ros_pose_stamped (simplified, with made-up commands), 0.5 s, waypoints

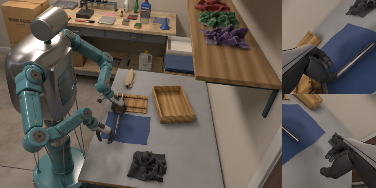R 405 -211 886, 0 0 -100, 100 7 0, 30, tips 15 24 125, 21 69 125, 4 70 126. L 428 58 863, 0 0 -100, -100 -5 0, 21, tips 15 -29 124, 21 -65 125, 4 -65 125. Base. Camera 673 -1177 1960, -7 80 -59, 99 13 6
right_pose: {position: {x: 0.4048, y: -0.2107, z: 0.8865}, orientation: {x: -0.680, y: -0.733, z: 0.000, w: 0.001}}
right_gripper: {position: 0.0299}
right_thumb: {thumb_x: 0.0154, thumb_y: 0.0244, thumb_z: 0.1246}
right_index: {index_x: 0.0210, index_y: 0.0691, index_z: 0.1254}
right_middle: {middle_x: 0.0042, middle_y: 0.0695, middle_z: 0.1256}
left_pose: {position: {x: 0.4281, y: 0.0579, z: 0.8629}, orientation: {x: 0.723, y: -0.691, z: -0.001, w: 0.001}}
left_gripper: {position: 0.0212}
left_thumb: {thumb_x: 0.0154, thumb_y: -0.0287, thumb_z: 0.1243}
left_index: {index_x: 0.0212, index_y: -0.0648, index_z: 0.1252}
left_middle: {middle_x: 0.0044, middle_y: -0.0649, middle_z: 0.1251}
base: {forward: 0.0000, left: 0.0000, turn_left: 0.000}

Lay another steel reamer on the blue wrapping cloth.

right_gripper: {position: 0.0297}
right_thumb: {thumb_x: 0.0155, thumb_y: 0.0243, thumb_z: 0.1246}
right_index: {index_x: 0.0210, index_y: 0.0684, index_z: 0.1249}
right_middle: {middle_x: 0.0042, middle_y: 0.0696, middle_z: 0.1256}
left_pose: {position: {x: 0.4144, y: 0.2383, z: 0.8552}, orientation: {x: 0.723, y: -0.690, z: -0.002, w: 0.002}}
left_gripper: {position: 0.0211}
left_thumb: {thumb_x: 0.0153, thumb_y: -0.0279, thumb_z: 0.1236}
left_middle: {middle_x: 0.0043, middle_y: -0.0649, middle_z: 0.1251}
base: {forward: 0.0000, left: 0.0002, turn_left: 0.000}
